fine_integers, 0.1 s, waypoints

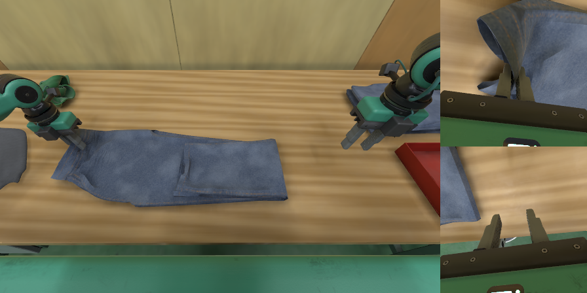R 419 -328 972, 0 8 -100, -1 -100 -8, 40. L 513 453 847, -1 -12 -99, 0 -99 12, 8. Base. Head 0 52. Camera 129 1 1335, 61 0 -79, 0 -100 0
41872,-32796,97182,-30611,106,50,4027,51278,45268,84679,30221,48,-80,847,0,0,0,-14,9074

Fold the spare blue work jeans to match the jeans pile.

41825,-32811,97141,-30601,108,40,4027,51339,40598,92109,30555,-79,-130,502,-29,0,0,-30,9074
